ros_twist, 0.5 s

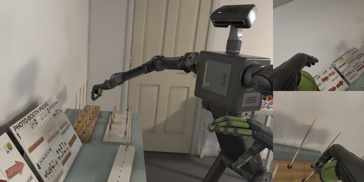R 479 -670 911, 28 -15 -95, 56 -78 29, 0, tips 17 44 122, 16 58 126, 5 50 122, -10 40 66, -22 38 59. L 446 422 1107, 55 -56 -62, -43 44 -79, 96, tips 15 12 123, 21 -106 124, 4 -106 125, -13 -107 122, -28 -104 102. Base. Camera 902 817 1371, -43 -87 -24, -90 42 8

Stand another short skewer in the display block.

right_twist: {linear: {x: 0.001, y: 0.001, z: 0.000}, angular: {x: 0.00, y: 0.00, z: 0.00}}
right_gripper: {position: 0.000}
right_thumb: {thumb_x: 0.000, thumb_y: -0.016, thumb_z: 0.005}
right_index: {index_x: 0.000, index_y: 0.007, index_z: 0.001}
right_middle: {middle_x: 0.000, middle_y: 0.000, middle_z: 0.000}
right_ring: {ring_x: 0.000, ring_y: 0.000, ring_z: 0.000}
right_little: {little_x: 0.000, little_y: 0.000, little_z: 0.000}
left_twist: {linear: {x: 0.000, y: 0.000, z: 0.000}, angular: {x: 0.00, y: 0.00, z: 0.00}}
left_gripper: {position: 0.096}
left_thumb: {thumb_x: 0.000, thumb_y: 0.000, thumb_z: 0.000}
left_index: {index_x: 0.000, index_y: 0.000, index_z: 0.000}
left_middle: {middle_x: 0.000, middle_y: 0.000, middle_z: 0.000}
left_ring: {ring_x: 0.000, ring_y: 0.000, ring_z: 0.000}
left_little: {little_x: 0.000, little_y: 0.000, little_z: 0.000}
cmd_vel: {linear: {x: 0.000, y: 0.000}, angular: {z: 0.000}}
